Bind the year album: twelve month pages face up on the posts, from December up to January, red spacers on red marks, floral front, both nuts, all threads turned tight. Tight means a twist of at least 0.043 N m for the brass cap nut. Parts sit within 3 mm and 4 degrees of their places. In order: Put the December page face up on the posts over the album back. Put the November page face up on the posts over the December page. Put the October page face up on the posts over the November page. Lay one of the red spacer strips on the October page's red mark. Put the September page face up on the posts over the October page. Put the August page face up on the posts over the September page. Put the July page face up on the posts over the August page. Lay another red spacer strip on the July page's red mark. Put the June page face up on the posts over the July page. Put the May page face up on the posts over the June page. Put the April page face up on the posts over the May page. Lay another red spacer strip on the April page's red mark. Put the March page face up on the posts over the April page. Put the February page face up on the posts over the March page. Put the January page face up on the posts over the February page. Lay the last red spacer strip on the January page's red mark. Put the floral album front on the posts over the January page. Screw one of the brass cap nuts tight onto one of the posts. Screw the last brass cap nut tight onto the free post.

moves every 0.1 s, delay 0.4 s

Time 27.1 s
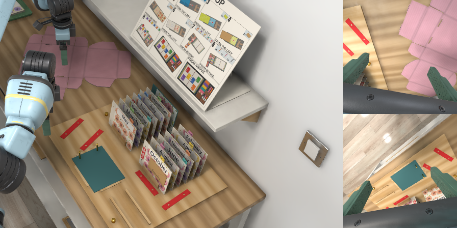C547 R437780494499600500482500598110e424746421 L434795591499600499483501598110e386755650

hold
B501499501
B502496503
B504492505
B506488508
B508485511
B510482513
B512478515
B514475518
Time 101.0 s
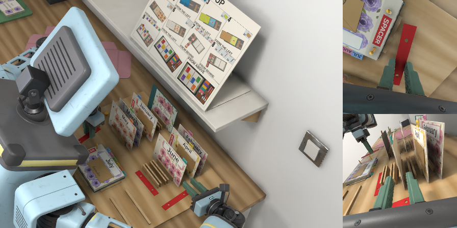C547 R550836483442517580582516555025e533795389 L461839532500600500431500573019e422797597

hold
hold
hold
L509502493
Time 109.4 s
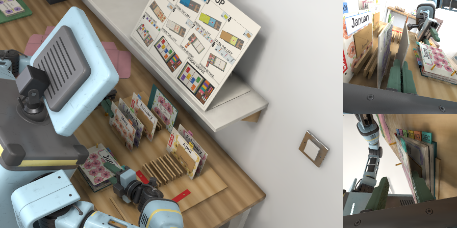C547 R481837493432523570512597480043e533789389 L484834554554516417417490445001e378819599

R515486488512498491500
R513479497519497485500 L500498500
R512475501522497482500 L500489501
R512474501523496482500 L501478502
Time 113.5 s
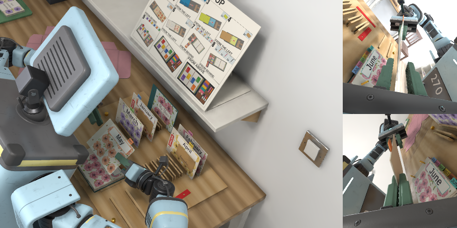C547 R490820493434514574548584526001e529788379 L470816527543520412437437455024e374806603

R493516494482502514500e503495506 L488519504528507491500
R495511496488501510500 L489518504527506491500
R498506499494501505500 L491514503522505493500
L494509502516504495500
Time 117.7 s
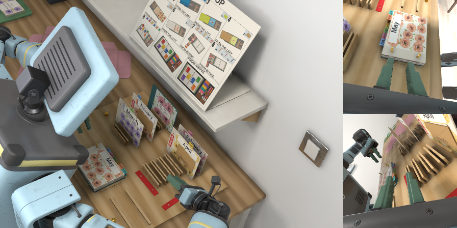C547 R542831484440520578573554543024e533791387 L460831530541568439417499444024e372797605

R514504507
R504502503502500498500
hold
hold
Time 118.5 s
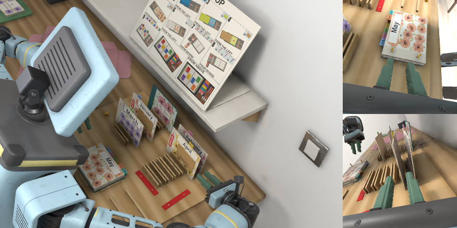C547 R563836492442516580582515556024e537800405 L460831530541568439417499444024e372797605

R485499519502500497500
R488500514502500497483
R493499508502500498500
hold
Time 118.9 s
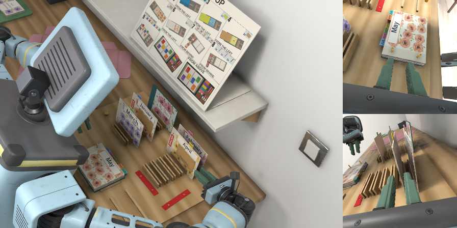C547 R558836498442517580582514556017e537798406 L460831530541568439417499444024e372797605

hold
R501498500
R501490500
R502479500
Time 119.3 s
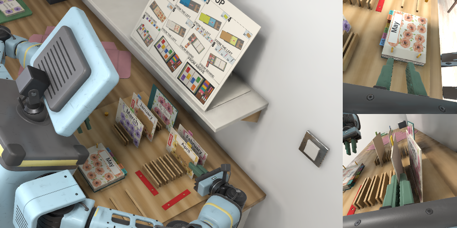C547 R554836503443517580582509556003e537799406 L460831530541568439417499444024e372797605

R504469502499500501500
R504464503497501504500e503480500
R493465497491501510500
R479471488486502516500
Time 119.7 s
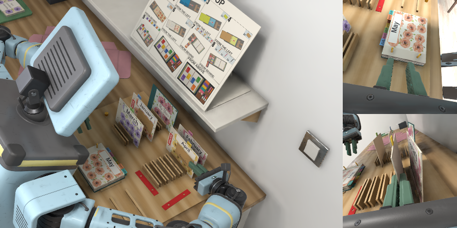C547 R554833503443517580582510556003e537797405 L460831530541568439417499444024e372797605

R465484481483503519500
R456498478482502520500
R452506478482502520500e490492467
R452507479482502520500e489490470
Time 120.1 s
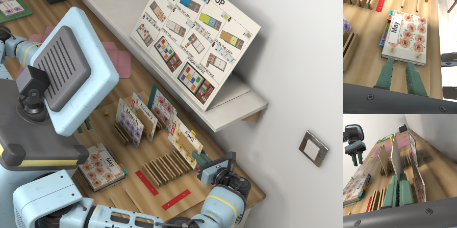C547 R553818503442518579581523554003e537788400 L460831530541568439417499444024e372797605

R451507479482503520500
R451507478481502520500
R452509478481502520500
R452508479482502520500
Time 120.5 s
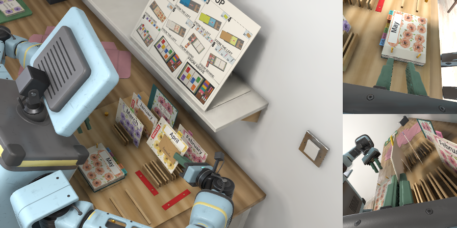C547 R534818494440521577570559540003e532783385 L460832530541568439417499444024e372797605

R451510484482503520500e491500484
R451513490481503520500e495502492
R454517503483502519500e504507506
R459521514485501517500
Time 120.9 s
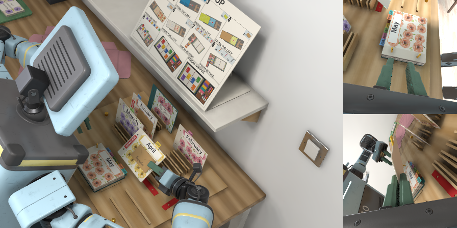C547 R512820485436522574549585517003e526783374 L460831530541568439417499444024e372796605

R469519516489501513500
R480514513492501508500
R489507507496501504500
hold
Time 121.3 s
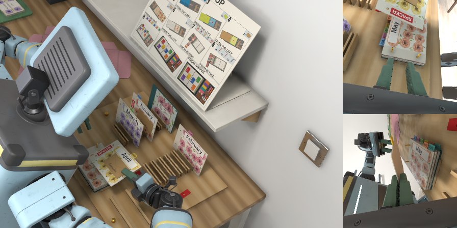C547 R492826484432520571522597493003e528785377 L460831530541568439417499444024e372796605

hold
hold
R501500500
hold
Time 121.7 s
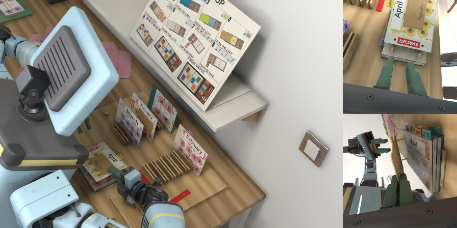C547 R484832489431520570511598483003e531787382 L460831530541568439417499444024e372796605

R501500500
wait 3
R498499504
R495498508
R493499510
R493501509
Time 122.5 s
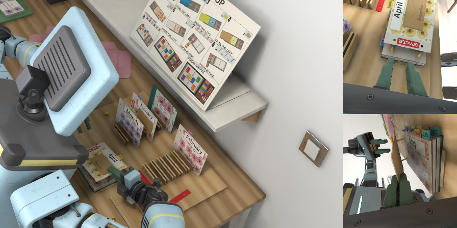C547 R484832489431520570511598483003e531787382 L460831530541568439417499444024e372796605

R496504505
R499506502
R500507500
R500507500
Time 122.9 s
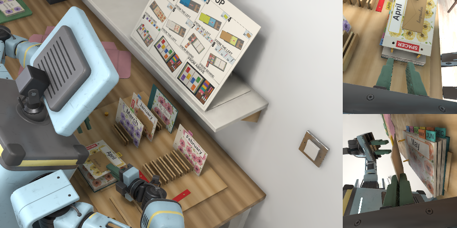C547 R482831492431520570511598483003e532788386 L460831530541568439417499444024e372796605

hold
hold
hold
hold
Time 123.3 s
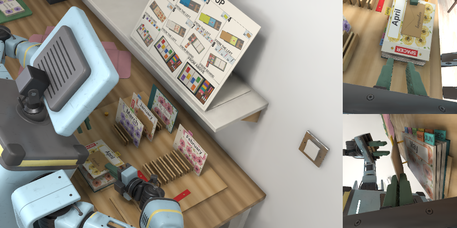C547 R482834493431520570511598483003e533790387 L460831530541568439417499444024e372796605

hold
R499500500
hold
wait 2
R499502500
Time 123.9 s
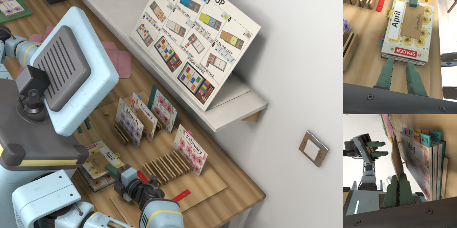C547 R482834493431520570511598483003e533790387 L460831530541568439417499444024e372796605

R499505500499500499535
R499505500
R501503499
R506501492
R512499484
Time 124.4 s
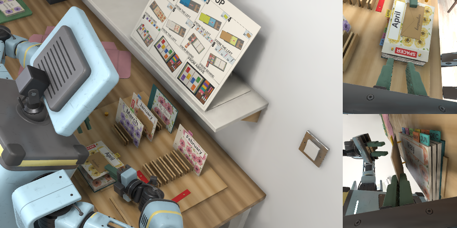C547 R482835493432521570511598482010e533790387 L460831530541568439417499444024e372796605

R516499480500499498500
R517500479500496495496
R518501485499490489500
R518503492499485482500
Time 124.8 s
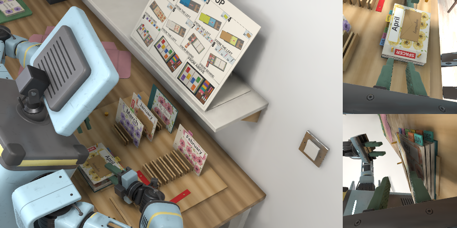C547 R483836491432521570512598482038e532790386 L460831530541568439417499444024e372796605

R517504496499482478500
R517505496499481478500
R518504496499481477500
R519504496499481477500e505484517
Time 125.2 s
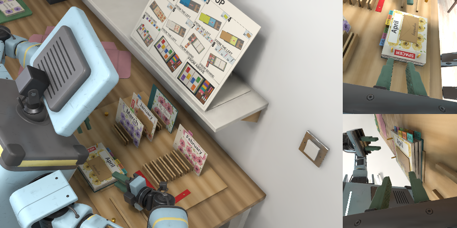C547 R491836483427533560530594484034e530784381 L460831530541568439417499444024e372796605

R520504496499481477500e504488516
R520504496499481477500e504488518
R521503497499481477500e503483520
R521504497499481477500e501479518
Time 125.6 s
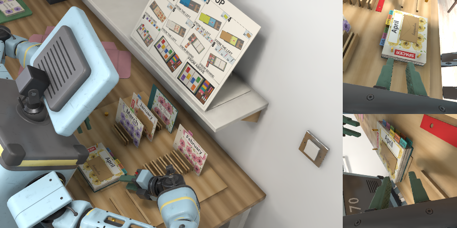C547 R499839481429559539562578496034e533776389 L460832530541568439417499444024e372797605

R522504496499481477500e500482517
R522501497499481477500e501491512
R522502499499481477500
R522503500499481477500
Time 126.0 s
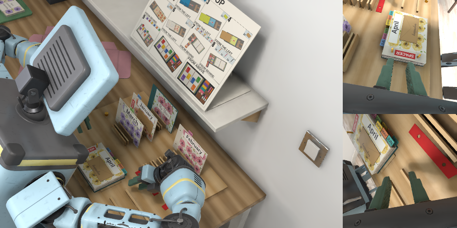C547 R508841479445581519583553515034e535769397 L460832530541568439417499444024e372797605

R521501502499481477500
R518501504499482479500e501496512
R513501506500486483500
R509501506500490488500
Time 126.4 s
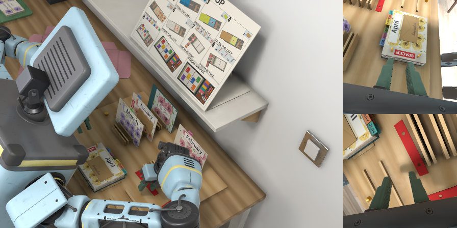C547 R518841478472596505589523540034e535764403 L460831530541568439417499444024e372796605

R504500504500495493500
R501500502
R500500500500500500500
hold
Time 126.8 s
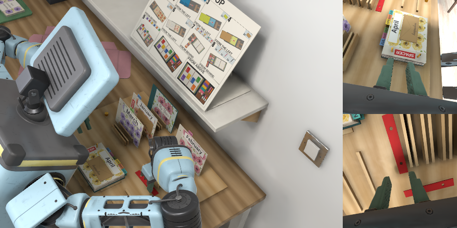C547 R524842480497600500581502559034e535762408 L460831530541568439417499444024e372797605

R500501500
R501507499
R502513497
R501517497
R500517499
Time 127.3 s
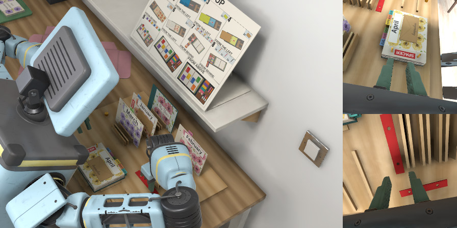C547 R524842480499600500580500560034e535762408 L460831530541568439417499444024e372797605

R500514501
R500510501
R500505500
hold
